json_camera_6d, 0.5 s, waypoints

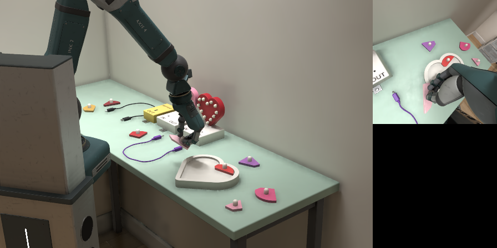R -6 38 1712, -31 62 72, 72 65 -24, 7, tips 15 35 125, 24 54 126, 7 58 126. Base. Camera 775, -3 -93 -38
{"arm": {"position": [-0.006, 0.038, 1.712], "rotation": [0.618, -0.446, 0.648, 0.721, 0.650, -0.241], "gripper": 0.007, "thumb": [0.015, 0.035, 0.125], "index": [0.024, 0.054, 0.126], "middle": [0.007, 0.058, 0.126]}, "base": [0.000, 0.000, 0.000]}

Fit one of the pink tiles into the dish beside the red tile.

{"arm": {"position": [0.073, 0.074, 1.621], "rotation": [0.931, -0.233, 0.283, 0.345, 0.813, -0.469], "gripper": 0.000, "thumb": [0.015, 0.038, 0.123], "index": [0.024, 0.053, 0.125], "middle": [0.007, 0.055, 0.125]}, "base": [0.000, 0.000, 0.000]}
